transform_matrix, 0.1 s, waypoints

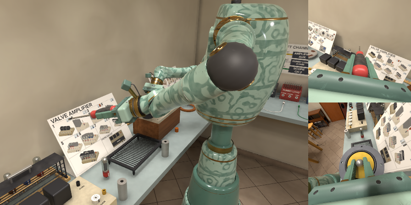R 392 -36 256, 16 73 -67, 97 -23 -1, 21. L 420 393 405, 95 -2 -30, -2 -100 1, 29. Base. Camera 76 992 735, 24 -89 -40, -96 -26 0
right matrix: 0.157 0.974 0.163 0.392 0.648 -0.227 0.728 -0.036 0.746 -0.009 -0.666 0.256; gripper: 0.021
left matrix: 0.303 -0.019 0.953 0.420 0.005 -1.000 -0.022 0.393 0.953 0.011 -0.303 0.405; gripper: 0.029
base: 0.000 0.000 0.000

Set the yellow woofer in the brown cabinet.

right matrix: 0.162 0.972 0.171 0.392 0.640 -0.235 0.732 -0.037 0.751 -0.009 -0.660 0.258; gripper: 0.000
left matrix: 0.309 -0.021 0.951 0.420 0.005 -1.000 -0.024 0.392 0.951 0.012 -0.309 0.407; gripper: 0.000
base: 0.000 0.000 0.001
